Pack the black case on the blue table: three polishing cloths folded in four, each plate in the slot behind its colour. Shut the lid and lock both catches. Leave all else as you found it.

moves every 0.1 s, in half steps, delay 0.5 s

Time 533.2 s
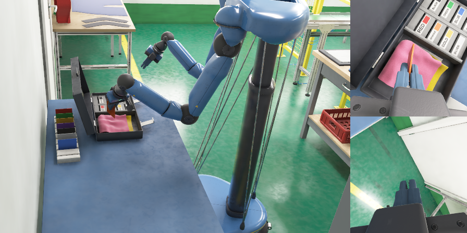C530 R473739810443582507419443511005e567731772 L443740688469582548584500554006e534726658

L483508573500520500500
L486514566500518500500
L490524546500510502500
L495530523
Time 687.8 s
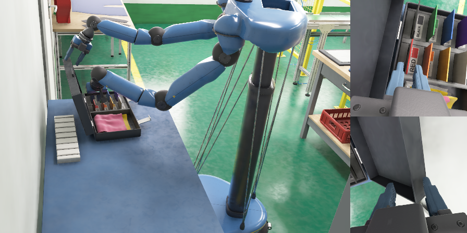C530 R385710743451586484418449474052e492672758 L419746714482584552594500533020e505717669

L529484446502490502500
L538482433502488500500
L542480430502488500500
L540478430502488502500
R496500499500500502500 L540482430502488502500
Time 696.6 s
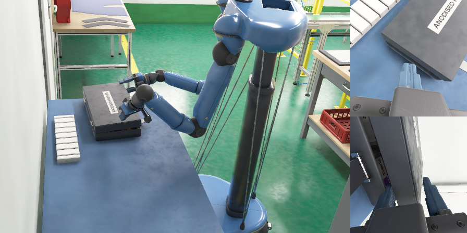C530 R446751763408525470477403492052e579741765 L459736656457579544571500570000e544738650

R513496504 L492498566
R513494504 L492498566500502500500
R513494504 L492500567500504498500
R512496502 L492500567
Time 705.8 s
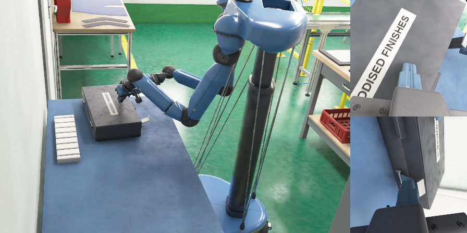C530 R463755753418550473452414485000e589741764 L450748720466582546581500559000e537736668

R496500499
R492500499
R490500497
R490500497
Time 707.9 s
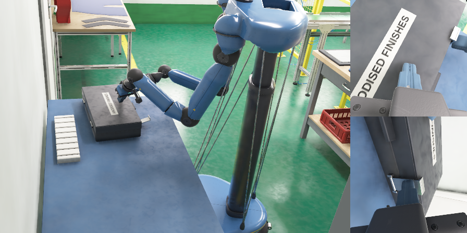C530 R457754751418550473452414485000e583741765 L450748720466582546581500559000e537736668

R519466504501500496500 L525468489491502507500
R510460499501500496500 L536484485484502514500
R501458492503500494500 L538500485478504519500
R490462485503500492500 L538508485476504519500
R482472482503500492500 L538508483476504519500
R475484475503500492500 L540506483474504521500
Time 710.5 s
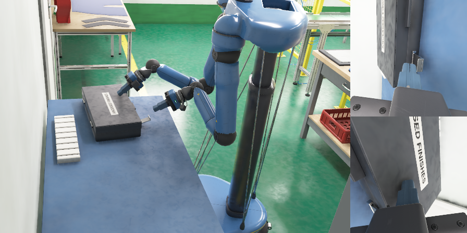C530 R446748737427564476439423480000e563740762 L495750703414550491550587505000e575738636

L481512492
L477506491
L477502493
L479498495
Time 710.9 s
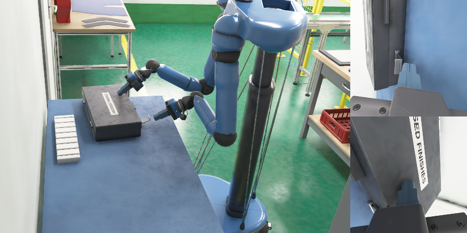C530 R446748737427564476440423480000e563740762 L496762703414550490549587505000e576738635

L483498494
L490498497
hold
hold
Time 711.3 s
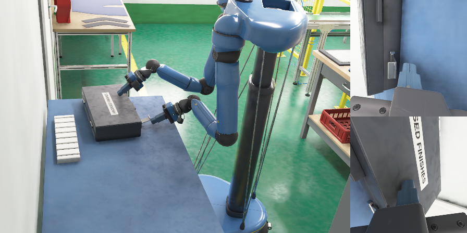C530 R446748737427564476440423480000e563740762 L491766701414550490550587505000e578738636

hold
hold
hold
L498502500
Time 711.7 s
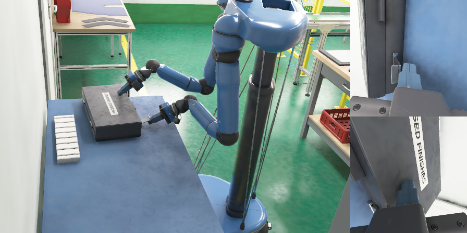C530 R446748737427564476440423480000e563740762 L488766700414550490550587505000e578738637

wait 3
L498498498
L498494498
L496488499
L496486499
L496484499
L494482499
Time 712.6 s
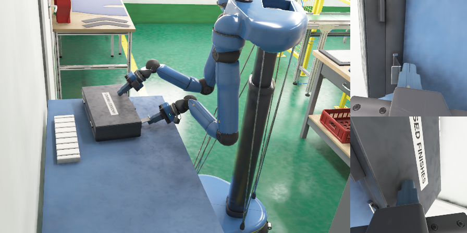C530 R446748737427564476440423480000e563740762 L488766701414550490550587505000e578738637

L492482499
L490484497
L488486498
L488486498
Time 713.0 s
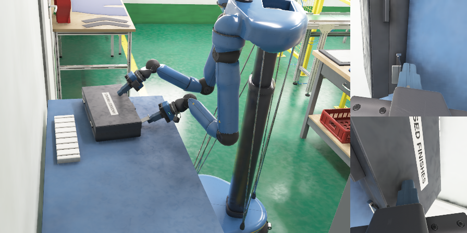C530 R446748737427564476440423480000e563740762 L487764700414550490550587505000e579738637

L487486496
L485486496
L485490496
L485490496
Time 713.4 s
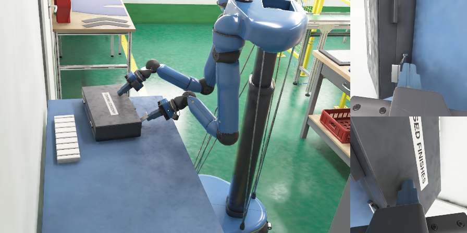C530 R446748737427564476440423480000e563740762 L486760700414550490550587505000e579738638

L485492494
L485494496
L485496496
L485496496
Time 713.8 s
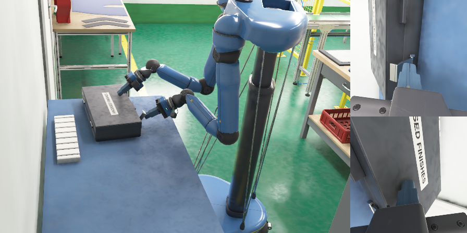C530 R446748737427564476440423480000e563740762 L483757699414550490550587505000e579739640

L487496496
L490496497
L490498497
L492500497
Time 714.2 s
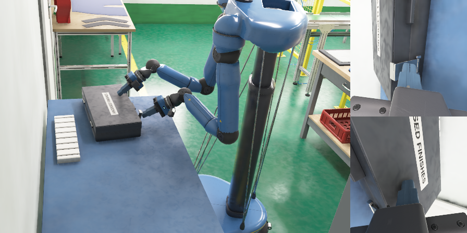C530 R446748737427564476440423480000e563740762 L480755698414550490550587505000e579739641

L494500497
L492500497
hold
hold
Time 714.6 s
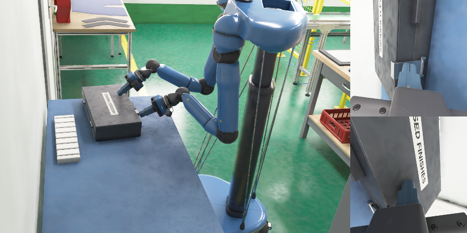C530 R446748737427564476440423480000e563740762 L477754697414550490550587505000e579739643

R502508500 L496502499
hold
R502506500
R502500500 L502500500
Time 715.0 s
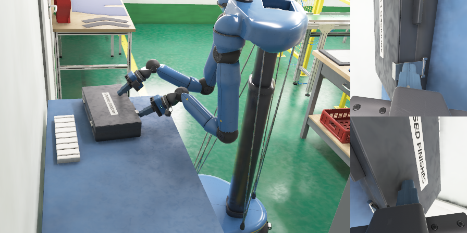C530 R446748737427564476440423480000e563740762 L476754697414550490550587505000e579739644

R502490500 L508498503
R504476501 L517492506
R506462503 L525488507
R509456507 L529484508
R511458511 L528482511
R507474507 L515490506
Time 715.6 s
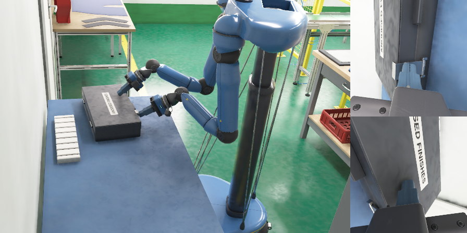C530 R446748737427564476439423480000e563740762 L477754697414550490550587505000e579739643

L504498501
hold
R500500500
hold
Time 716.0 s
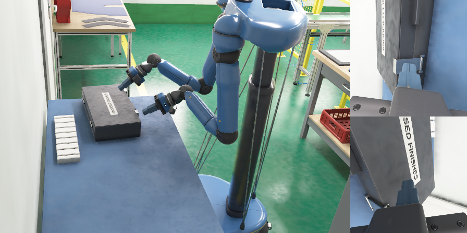C530 R448740738427564476439423480000e561739762 L482751698414550490550587505000e579739641

hold
R500498500
hold
hold
hold
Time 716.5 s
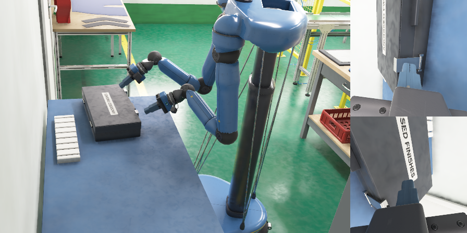C530 R448738738427564476439424480000e560739762 L483750699414550490550587505000e578739641

R507492507500500500540 L504496501500500500540
R512484515500500500540 L508492503500500500540
R515478522498500502540 L513490504500500500540
R519476526498500502540 L515488504500500500540
R522474527500500502540 L515488506500500500540
R520470528500500502540 L515488504500500500540
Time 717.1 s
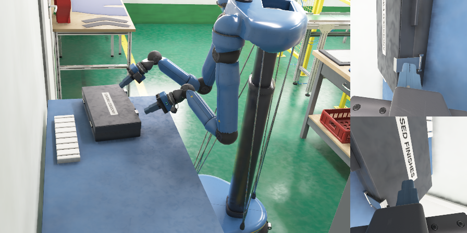C530 R449737739427564476439424480000e560739762 L484750699414550490550587505000e578739641

R520470528500500500540 L515486504500500500540
R520472528500500500540 L517486504500500500528
R520472528498500502530 L517486506
R519474526 L515488506
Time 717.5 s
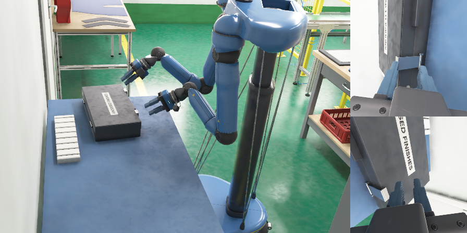C530 R452732744426563476440423480028e562739763 L486748700414550490550587505044e578739640

R517478522 L511490505
R512484517 L508492503
R505492507
hold
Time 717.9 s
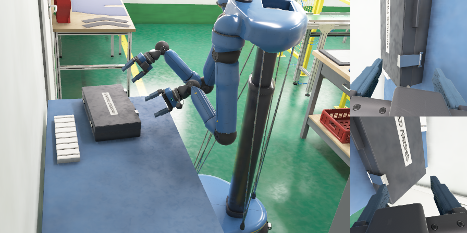C530 R457726750426563476441422480085e562740764 L490745701414550491550587505094e576739639

R500498500 L500500500
R500500500500500502500
R500500500
hold
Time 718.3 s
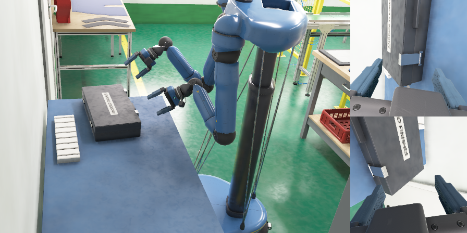C530 R460722754426562475441422481094e562740766 L492743702414550491550587505094e575739639

hold
hold
hold
hold
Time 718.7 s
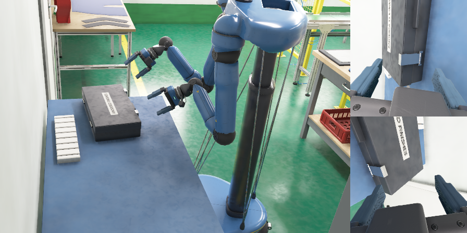C530 R460721754425561475442421481094e563740766 L492743702414550491550587505094e575739639

hold
hold
hold
hold
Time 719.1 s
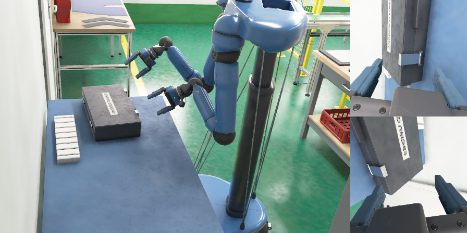C530 R460721754425561475442421481094e563740766 L492743702414550491550587505094e575739639

hold
hold
hold
hold
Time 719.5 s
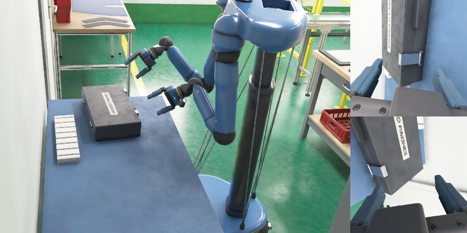C530 R460721754425561475442421481094e563740766 L492743702414550491550587505094e575739639

done
